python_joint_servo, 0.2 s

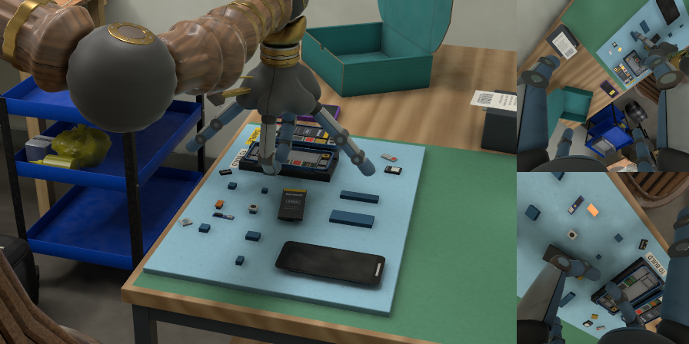R joints 21 75 -94 104 74 -89 -3, 591 53 48, 1 0 -100, 6 100 0, 20, tips 0 -19 163, 146 0 158, 0 21 164, -146 0 158. L joints -38 110 78 81 -109 -104 42, 739 285 449, 0 0 -100, 0 -100 0, 195, tips 0 110 179, 110 0 179, 0 -110 179, -110 0 179. Torso joints 337. Camera 793 -1041 629, -18 86 -47, 98 22 1
right.servo_j([0.362, 1.311, -1.644, 1.815, 1.290, -1.558, -0.044])
right.gripper.move(0.020)
right.move_thumb(0.000, -0.019, 0.163)
right.move_index(0.146, 0.000, 0.158)
right.move_middle(0.000, 0.021, 0.164)
right.move_ring(-0.146, 0.000, 0.158)
left.servo_j([-0.663, 1.920, 1.370, 1.422, -1.894, -1.807, 0.738])
left.gripper.move(0.195)
left.move_thumb(0.000, 0.110, 0.179)
left.move_index(0.110, 0.000, 0.179)
left.move_middle(0.000, -0.110, 0.179)
left.move_ring(-0.110, 0.000, 0.179)
torso.move(0.337)

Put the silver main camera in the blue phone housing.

right.servo_j([0.460, 1.310, -1.652, 1.899, 1.292, -1.579, -0.058])
right.gripper.move(0.012)
right.move_thumb(0.000, -0.016, 0.162)
right.move_middle(0.000, 0.017, 0.162)
right.move_ring(-0.145, 0.000, 0.158)
left.servo_j([-0.663, 1.919, 1.371, 1.422, -1.894, -1.806, 0.738])
